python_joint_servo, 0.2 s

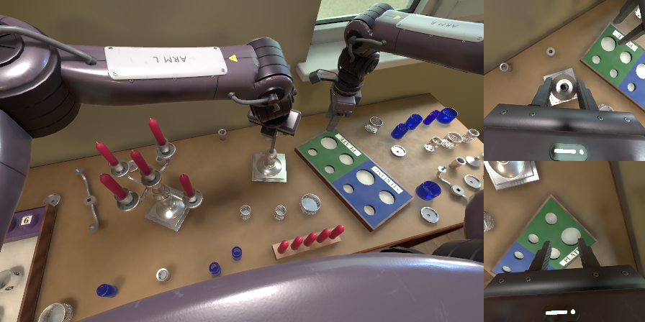R joints 104 53 -121 75 -73 13 -135, 541 -404 921, 0 0 -100, 92 -39 0, 46. L joints 102 -9 -105 80 -57 -9 -37, 504 -207 982, 40 -30 -87, -61 -79 0, 42. Torso joints 741. Base. Camera 126 -21 1440, 54 -13 -83, -24 -97 0
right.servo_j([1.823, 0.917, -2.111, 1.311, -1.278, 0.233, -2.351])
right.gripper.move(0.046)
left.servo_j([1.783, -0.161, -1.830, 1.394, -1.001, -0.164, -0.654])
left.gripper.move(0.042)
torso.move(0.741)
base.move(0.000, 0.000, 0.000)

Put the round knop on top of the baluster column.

right.servo_j([1.822, 0.917, -2.111, 1.308, -1.278, 0.234, -2.352])
left.servo_j([1.742, -0.170, -1.864, 1.381, -0.964, -0.194, -0.666])
left.gripper.move(0.034)
